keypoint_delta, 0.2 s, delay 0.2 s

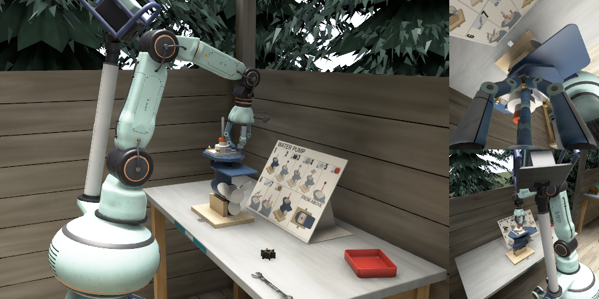R 47 316 1641, -12 99 4, -70 -6 -71, 10, tips 0 -13 147, 9 5 147, -11 10 145. Base. Camera 1313, 0 20 98, 100 0 0

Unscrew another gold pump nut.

R498501501489499498513502505t500513494i486492492m510491494 B500500500
